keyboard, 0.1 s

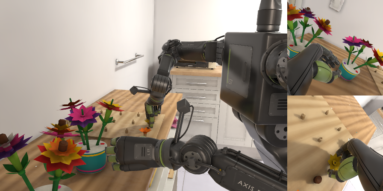R 33 393 1126, 1 100 0, -20 0 98, 19, tips 15 23 125, 15 70 125, 6 43 74, -10 40 66, -22 39 59. L -52 289 643, -36 40 84, 93 16 32, 11, tips 15 -34 124, 21 -60 125, 4 -60 125, -12 -60 122, -28 -62 109. Base. Camera 419, 0 23 97, 100 -1 0

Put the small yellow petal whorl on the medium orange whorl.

R> x3 middle 0 0 -1 L> x1
